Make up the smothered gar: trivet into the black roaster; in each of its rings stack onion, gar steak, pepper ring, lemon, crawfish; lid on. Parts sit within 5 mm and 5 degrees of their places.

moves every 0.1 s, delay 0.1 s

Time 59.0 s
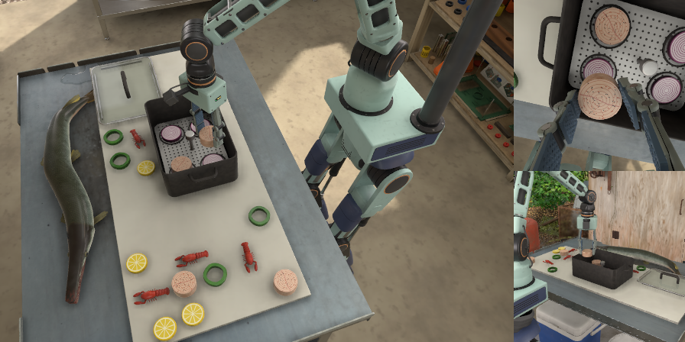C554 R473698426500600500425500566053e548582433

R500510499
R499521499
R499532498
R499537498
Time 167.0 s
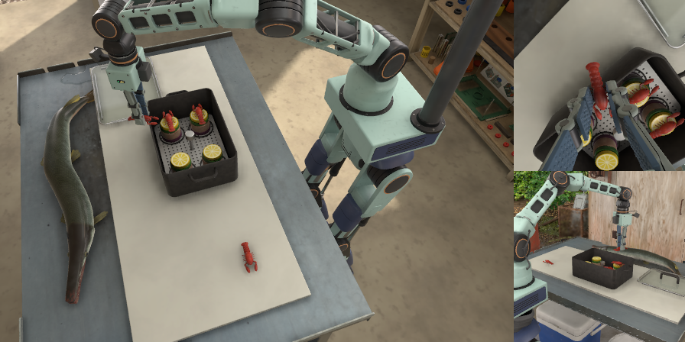C554 R428696440500600500504500600022e514609428

R507500493500481500500
R508500493500481500500
R507500494500481500500
R507500495500481500500
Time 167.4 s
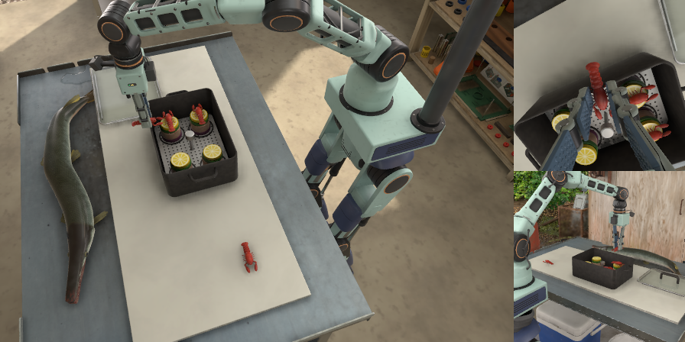C554 R432696437500600500475500597022e517605428

R507500495500481499500
R507499494500482500500
R507500494500481500500e506495498
R507500494500481500500
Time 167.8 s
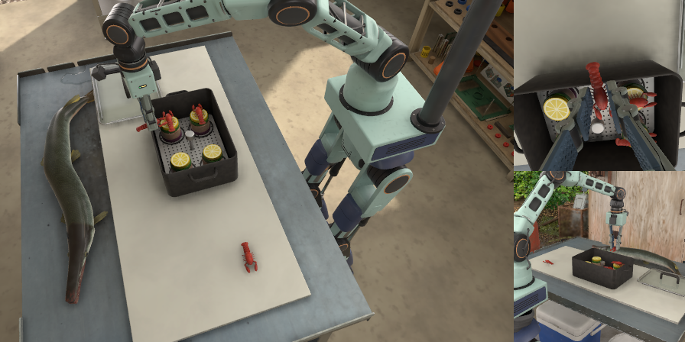C554 R434696435500600500449500586022e520602429

R507500494500481500500
R507499494500481500500
R508500494500481500500
R507500494500481500500
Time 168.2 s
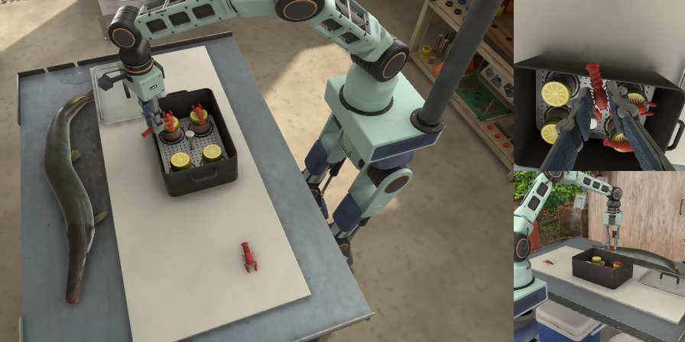C554 R438696432500600500426500568022e523600429

R507500494500481500500
R507500495500481500500
R507500494500481499500
R507500494500481499500
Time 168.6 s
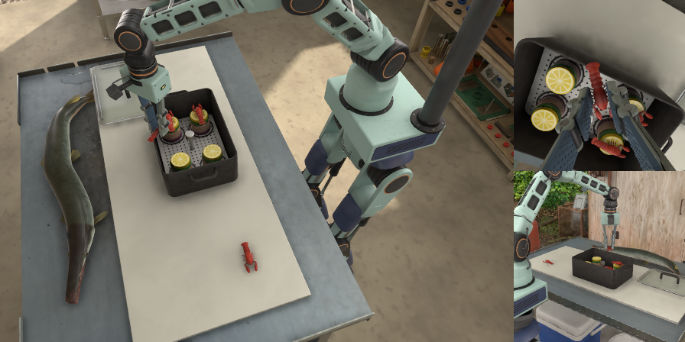C554 R441696430500600500410500544022e524597431

R507500494500481500500
R507500495500482500500
R507500494500481500500
R507501494500481500500e506496500
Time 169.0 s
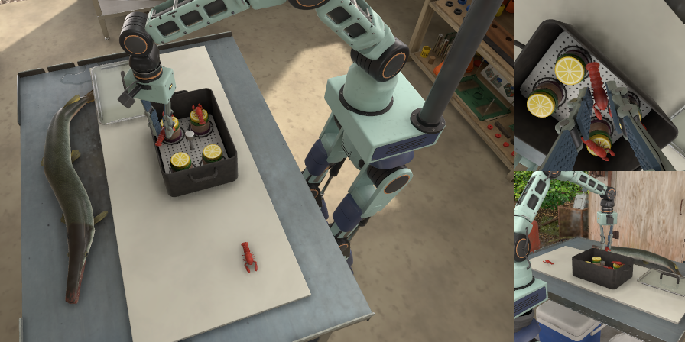C554 R444696427500600500401500517022e526595432

R508501494500481500500e506496499
R508502494500481500500
R509502492500481500500
R511503491500482500500
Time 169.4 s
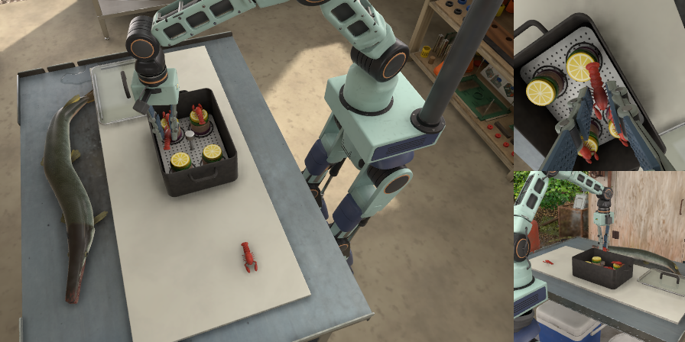C554 R447697424500600500401500488022e529593432

R514504488500484500500
R515505488500488500500
R510503492500494500500
hold
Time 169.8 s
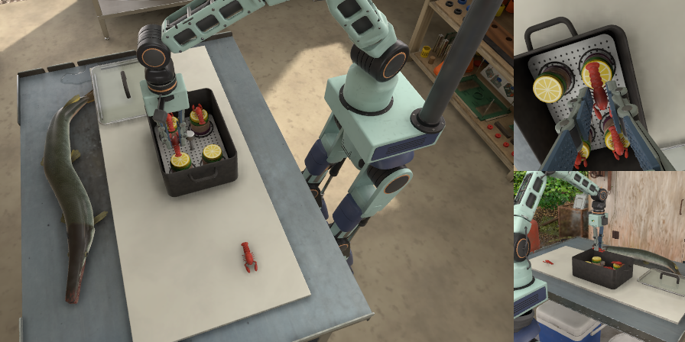C554 R453699419500600500406500467022e532591432

hold
hold
R500508498500498500500
R500517496500497500500
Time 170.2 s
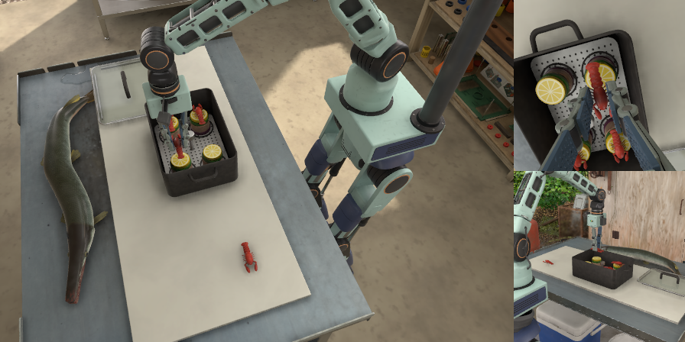C554 R453699419500600500406500466022e532591432

R500522497
R499522499
R500517500
R500512500500499500512
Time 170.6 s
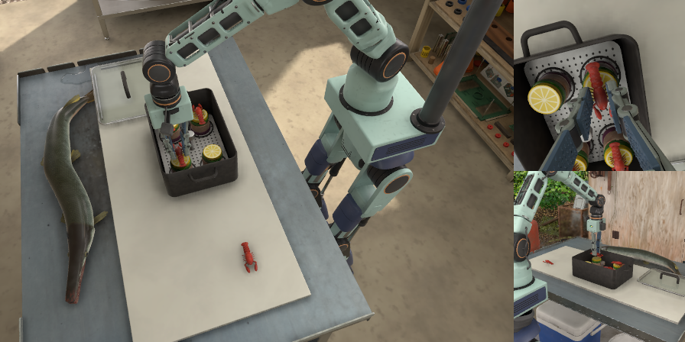C554 R453708418500600500407500464022e528594431

R500506500
R500503500500500500500
hold
hold
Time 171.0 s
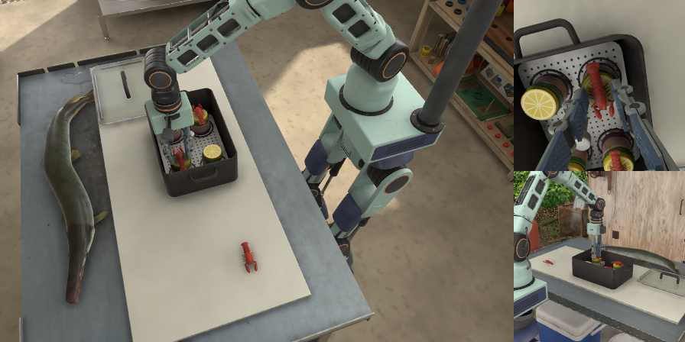C554 R453711418500600500407500464034e528595430

hold
R501490499
R502479497500500500506
R507468490
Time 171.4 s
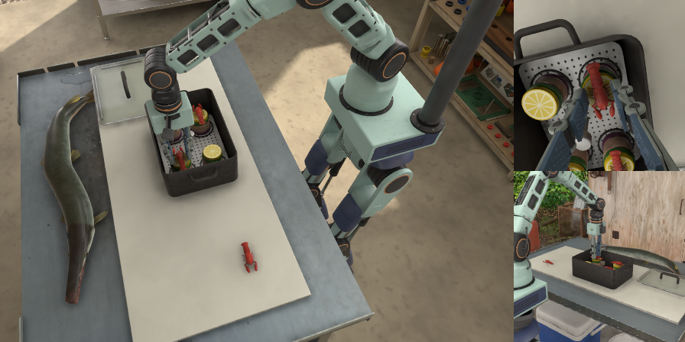C554 R453708418500600500407500464034e529593431

R514464481e522486497
R523473470500501500500
R529486462
R531499459500502499500
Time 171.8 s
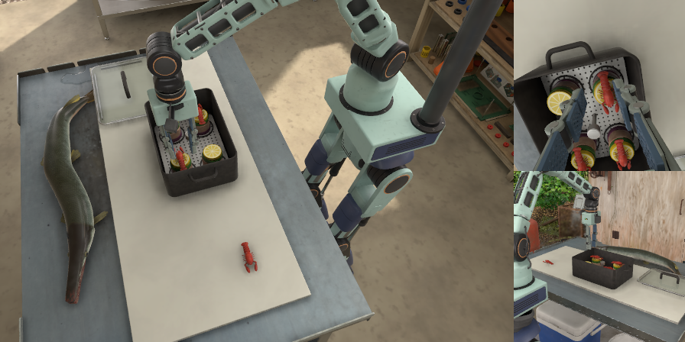C554 R461695408500600500407500464040e539587429

R530507458500502499500
R530514459500502500500
R530518459500502500500
R530519460500502500500e511506480
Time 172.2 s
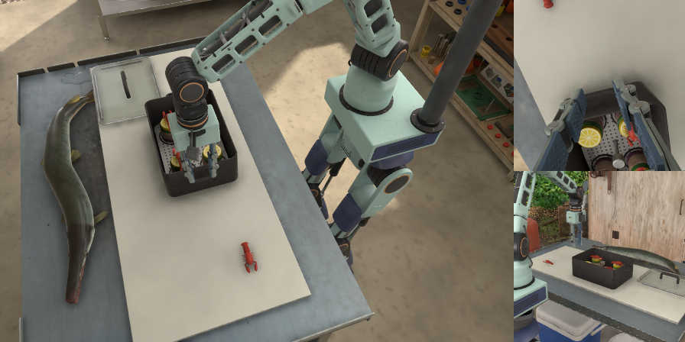C554 R474699390500600500406500467040e545588423

R530520460500502500500e511507479
R530520460499502500500e509508480
R529520461499502500500
R529520460
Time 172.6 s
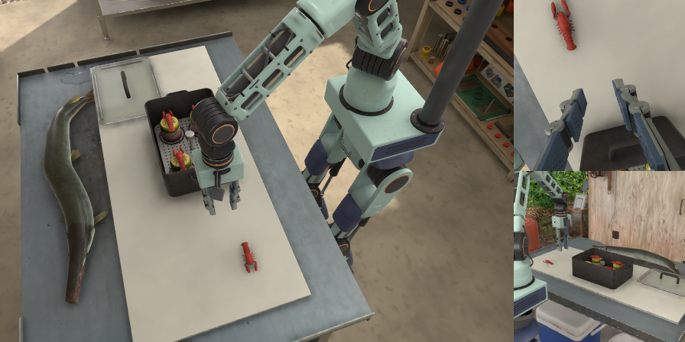C554 R487708373500600500405500470040e549591414

R528518462500501500500
R523515469
R517511477499501499500
R509506488
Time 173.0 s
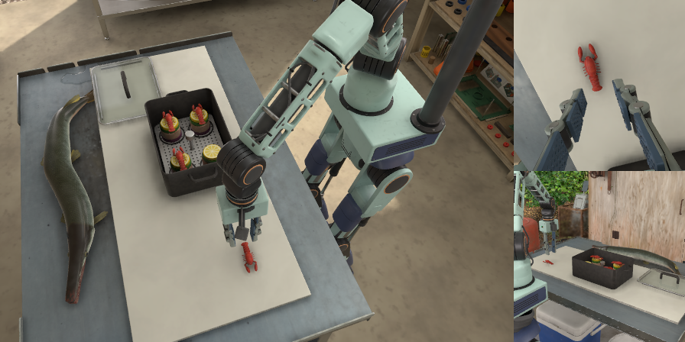C554 R498715358500600501404500472040e552595407

hold
hold
hold
R500509500
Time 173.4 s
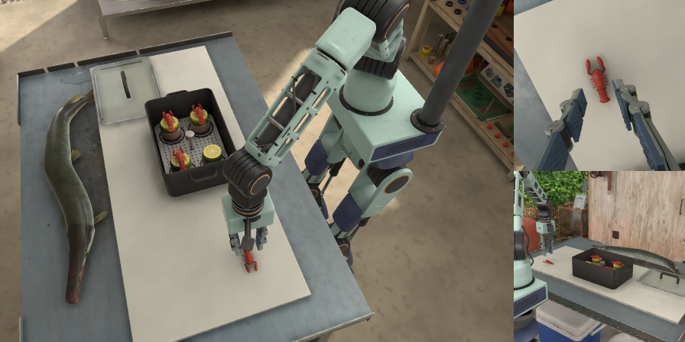C554 R499716356500600500404500472040e552596406

R501518499
R501524499
R500524500e498511489
R499519500e499509491
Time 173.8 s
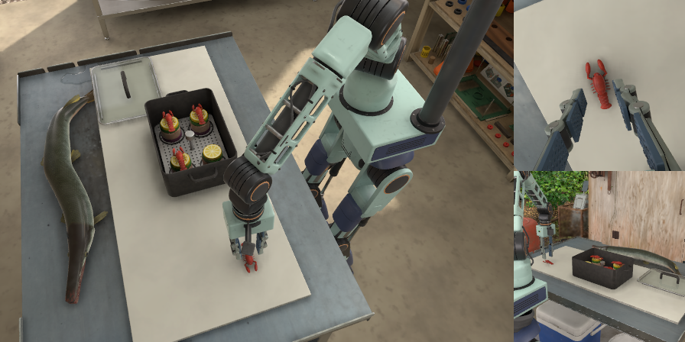C554 R500724356501600500404501472040e550600403

R500513500500500501481e498506495
R500507500
R500503500
hold
